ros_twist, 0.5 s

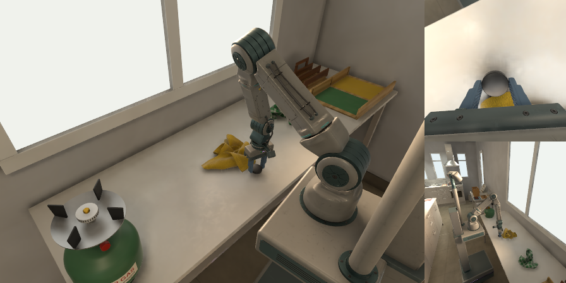R 389 -144 814, 1 -1 -100, 40 92 0, 49. Base. Camera -35 647 1650, 51 -60 -62, -77 -64 -1

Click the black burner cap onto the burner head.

twist: {linear: {x: 0.035, y: 0.073, z: 0.206}, angular: {x: 0.00, y: 0.01, z: 0.48}}
gripper: {position: 0.036}
cmd_vel: {linear: {x: 0.000, y: 0.000}, angular: {z: 0.000}}
